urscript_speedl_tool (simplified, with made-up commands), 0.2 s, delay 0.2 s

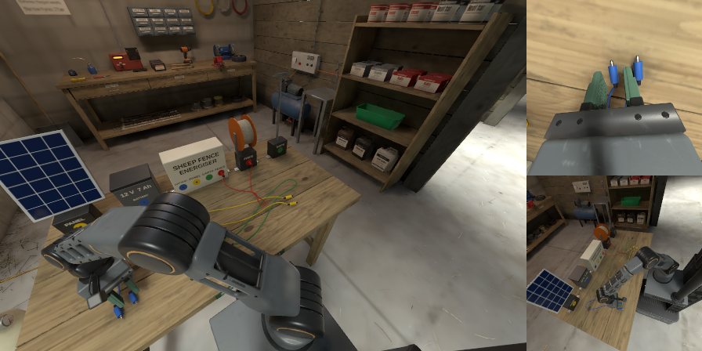R -378 568 146, 34 91 -25, -59 0 -81, 28. Base. Camera 601, 0 66 75, 100 0 0

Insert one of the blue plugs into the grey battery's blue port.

speedl(in_tool([-0.010, -0.002, 0.013, 0.00, 0.00, 0.00]), a=5)
rq_move(178)
set_base([0.000, 0.000, 0.00])
